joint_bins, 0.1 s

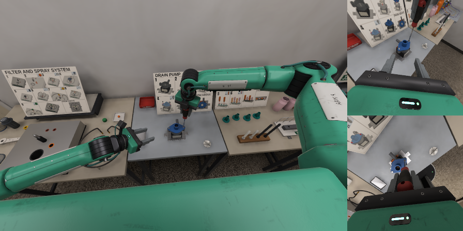R joints 86 34 -99 107 -97 80 107, 537 -110 1099, 1 0 -100, -53 -84 -1, 33. L joints 31 58 -68 133 -155 30 29, 438 90 1074, 48 -72 -50, -83 -56 1, 55. Torso joints 840. Base. Head -5 53. Camera 129 -6 1623, 60 -6 -80, -9 -100 0

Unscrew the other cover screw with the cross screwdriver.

130 128 126 128 129 126 87 0 128 128 128 128 128 128 128 128 128 128 128 128 128 128
